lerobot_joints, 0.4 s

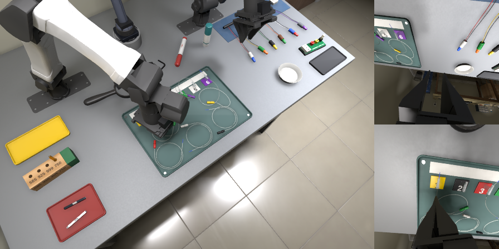R joints 30 20 101 56 91 11, 338 -134 34, 7 1 -100, -33 94 -1, 0. L joints 6 -23 122 51 89 -1, 309 272 136, 50 -7 -86, 12 99 -2, 30. Camera 638 -242 700, -30 29 -91, 59 80 6
{"right_j1.pos": 30.2, "right_j2.pos": 19.8, "right_j3.pos": 100.7, "right_j4.pos": 55.8, "right_j5.pos": 91.4, "right_j6.pos": 10.5, "right_grip.pos": 0, "left_j1.pos": 5.6, "left_j2.pos": -23.5, "left_j3.pos": 122.3, "left_j4.pos": 51.1, "left_j5.pos": 88.6, "left_j6.pos": -0.7, "left_grip.pos": 40}

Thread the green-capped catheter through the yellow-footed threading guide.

{"right_j1.pos": 31.6, "right_j2.pos": 17.4, "right_j3.pos": 103.7, "right_j4.pos": 55.2, "right_j5.pos": 91.7, "right_j6.pos": 11.8, "right_grip.pos": 0, "left_j1.pos": 5.6, "left_j2.pos": -23.5, "left_j3.pos": 122.3, "left_j4.pos": 51.1, "left_j5.pos": 88.6, "left_j6.pos": -0.7, "left_grip.pos": 40}
